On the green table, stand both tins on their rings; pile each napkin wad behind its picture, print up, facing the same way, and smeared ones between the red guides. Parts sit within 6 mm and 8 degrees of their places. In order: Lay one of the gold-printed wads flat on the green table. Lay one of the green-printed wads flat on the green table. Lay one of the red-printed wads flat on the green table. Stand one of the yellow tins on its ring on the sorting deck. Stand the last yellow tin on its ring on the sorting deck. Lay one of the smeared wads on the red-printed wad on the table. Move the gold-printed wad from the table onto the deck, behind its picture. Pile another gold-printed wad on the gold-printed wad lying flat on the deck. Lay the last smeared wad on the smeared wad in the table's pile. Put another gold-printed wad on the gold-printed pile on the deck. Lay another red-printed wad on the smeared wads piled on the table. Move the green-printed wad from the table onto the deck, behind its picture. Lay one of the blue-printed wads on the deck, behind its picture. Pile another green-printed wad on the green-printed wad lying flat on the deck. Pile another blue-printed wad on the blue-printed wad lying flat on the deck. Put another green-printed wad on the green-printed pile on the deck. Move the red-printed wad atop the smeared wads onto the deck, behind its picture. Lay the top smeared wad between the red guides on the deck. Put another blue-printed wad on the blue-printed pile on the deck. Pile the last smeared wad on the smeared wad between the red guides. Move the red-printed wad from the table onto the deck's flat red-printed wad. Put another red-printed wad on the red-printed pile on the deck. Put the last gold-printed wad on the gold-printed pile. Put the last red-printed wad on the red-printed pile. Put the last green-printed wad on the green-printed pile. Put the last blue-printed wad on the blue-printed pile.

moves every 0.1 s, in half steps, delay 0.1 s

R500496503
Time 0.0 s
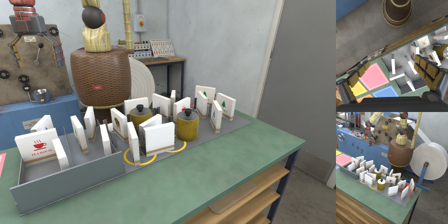C525 R378541428500600499599500514132e385402507

B502501505
B508504516
B515508531
B522512546
B528515558
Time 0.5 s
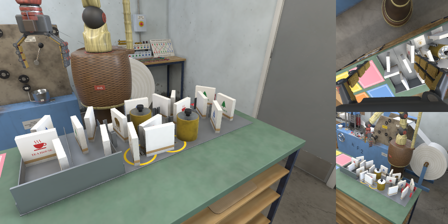C525 R389541424501600499598499520132e390402503

B531517566
R501496504 B533518569
B533518569
B530517565
B527515557
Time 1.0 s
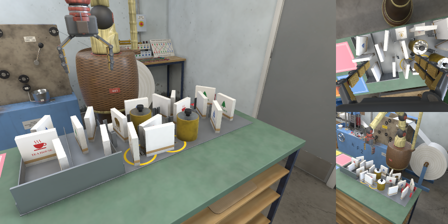C525 R437542413500600500590500544132e416402491

B522511545
B515508530
B507504515
hold
hold
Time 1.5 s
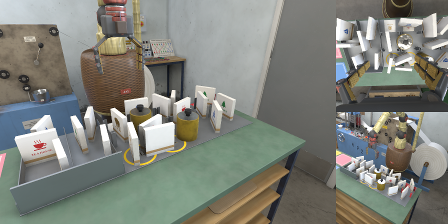C525 R461541413500600500584500554132e433402488

hold
hold
hold
hold
hold
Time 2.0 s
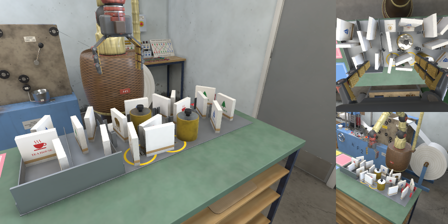C525 R460541413500600500584500554132e433402487

hold
hold
hold
hold
Re502508496
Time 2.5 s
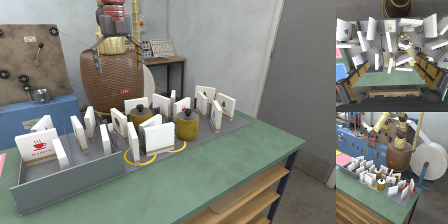C525 R460541413500600500584500554132e433402487

R498496501e500512500
Re500514503
Re499516506
Re499520506
Re499524508
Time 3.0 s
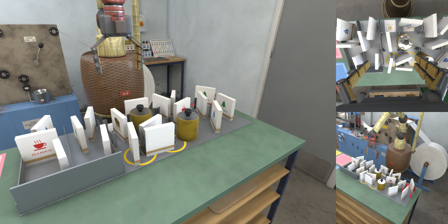C525 R460541413500600500584500554132e432404489

Re498526510
R500496503e498528510
Re498528510
Re498528510
Re498528507
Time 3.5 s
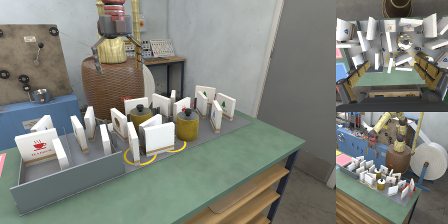C525 R460541413500600499584500554132e431410494

Re499528506
Re499526506
Re498526504
Re498526504
Re499528506
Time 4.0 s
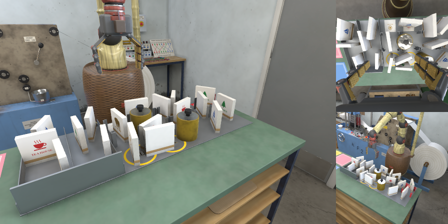C525 R460541413501600499584500554132e429417498

R498498501e498528504
Re499528506
Re499528506
Re500528503
Re500526503
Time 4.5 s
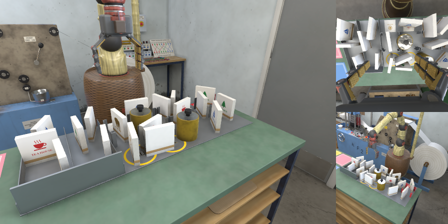C525 R460541413501600499584500554132e428424501

Re500526503
R498500501e500528503
Re500528503
Re500528503
Re500520500
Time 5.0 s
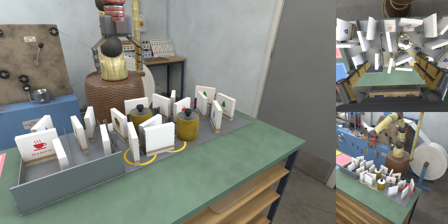C525 R460541413501600500584500554132e427430504

Re502512496
Re502506493
hold
hold
hold
R499502498500496500500
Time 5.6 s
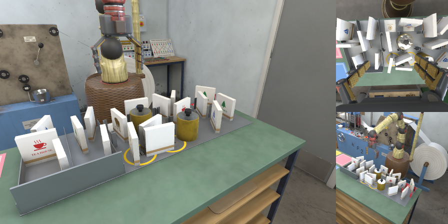C525 R460541413500600500584500554132e427433505

R501508494500490497500
R505522483501474492500
R509536472503456485500
R513554459502438480500
R518564449500428474500
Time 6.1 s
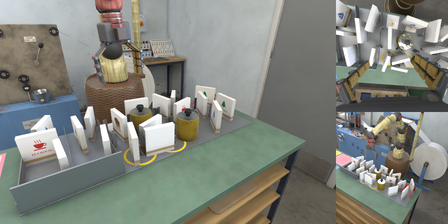C525 R462548408508600502567493574132e428435499

R518568446496424473500
R518566449492424471500
R518566449488424469500
R518566449485426469500
R519558456485438471500
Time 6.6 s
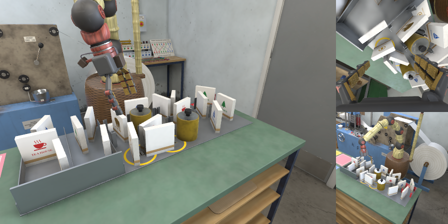C525 R467566393528595511499489599132e429446478

R515544467485452476500
R508524481490470485500
R504510492494486492500
hold
hold
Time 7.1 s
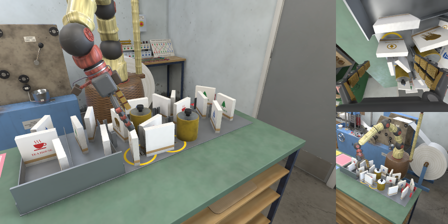C525 R470576386539591514465500594132e428456465

hold
hold
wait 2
R501494504
R501494507
hold
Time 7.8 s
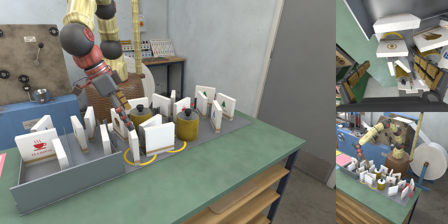C525 R470575386539591513466501594132e428456465

hold
R501496502
hold
R500498503
R503502503
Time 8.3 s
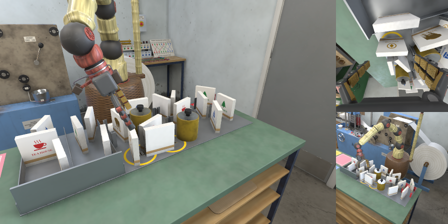C525 R470575386539591513466500594132e428456465

R503512503
R503528503
R500542503
R500546503499498498500
R500538503499500498460
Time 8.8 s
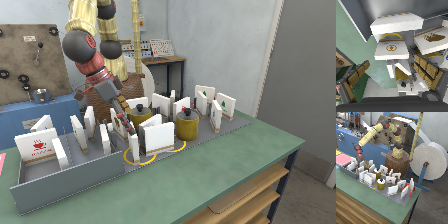C525 R471581386539591514466500594132e429459463

R500520503500500500460
R500506503498500501460
hold
R501498504500500500460
R501496504500500500460
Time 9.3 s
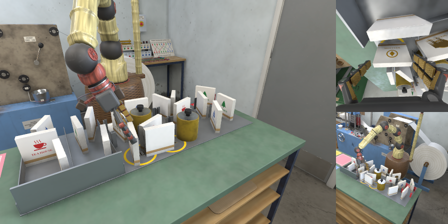C525 R470588386539591513465501594124e429462461

R500496503500500500460
R500498503500500500490
R501498502500500500490
R501500502500500500490
R501500504500500500490
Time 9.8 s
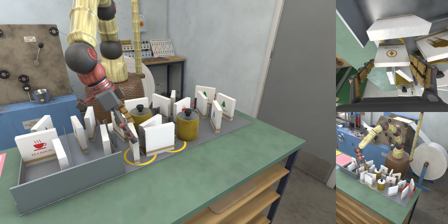C525 R470587386539591514465501594106e429462460

R501500504500500500490
R501496504500500500490
R500490503
R500468503
R501432502498500501490
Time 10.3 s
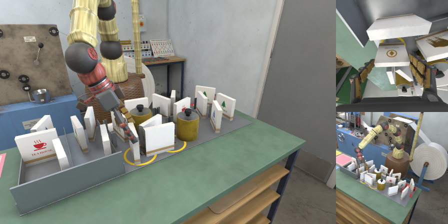C525 R471587387539591514465501594104e429461461

R504398499495500507490
R512378493490498516490
R523390481483496529500
R536430468474494544500
R544476459469492554500
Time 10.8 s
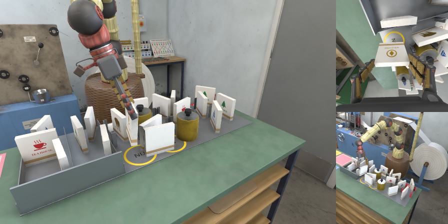C525 R473562384528596507464504593103e431450472

R547508457467492558500
R546524458467494558500
R546526458467492558500
R545528461468492559500
R545530461468492559500
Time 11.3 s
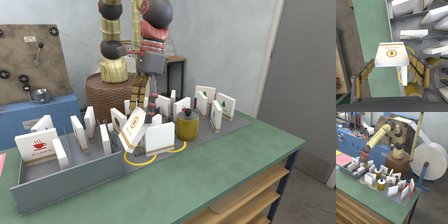C525 R485564373478596480454508589103e452456471

R546538458468494559500
R547550457469494561500
R543574460471494557500
R531606472477494545500
R517618483486496530500
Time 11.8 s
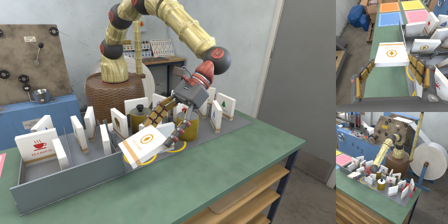C525 R498577362435564458447502585103e480485462

R505604493491496515500
R499576498
R497544503498498501500
R497518503
hold
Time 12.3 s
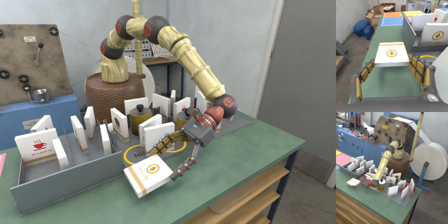C525 R500600359428550452445501584103e489509457

hold
hold
hold
hold
R494498499
hold
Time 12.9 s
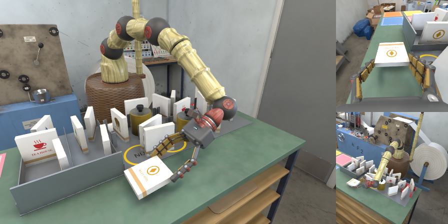C525 R501601359428550452445501584103e489510457

hold
R496496501
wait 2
R497498505
R496500508502500499500
R498510507
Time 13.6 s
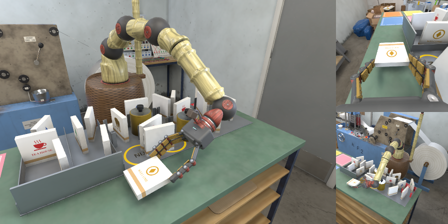C525 R500602360428550453445500584103e489510457

R497520503
R496526501
R497526500500500500529
R498518501
R497506503
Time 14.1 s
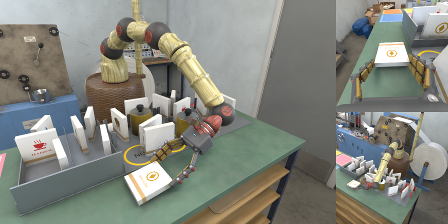C525 R500609360428551453446500584103e489514456

R497498503
hold
hold
R497498500
hold
